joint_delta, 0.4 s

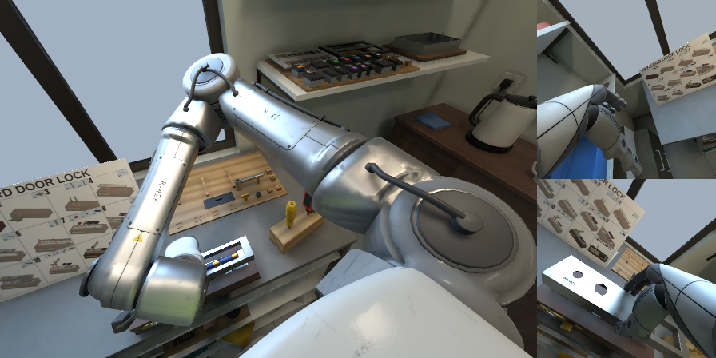R joints 93 22 -96 131 -124 102 -35, 383 -20 149, 4 -1 -100, 97 -25 4, 51, tips 13 17 134, 26 84 136, 7 84 135, -11 46 60. L joints -16 86 59 129 95 -95 32, 404 516 465, 0 0 -100, -100 0 0, 104, tips 9 10 133, 25 -112 135, 7 -113 135, -11 -113 131. Torso joints 723. Base. Head -39 46. Camera 116 -46 663, 54 -44 -72, -63 -78 0

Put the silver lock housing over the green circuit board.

R503503483463491463474485t503536490i498482497m499483495r500500500 L500499501500501499500500 B500500500
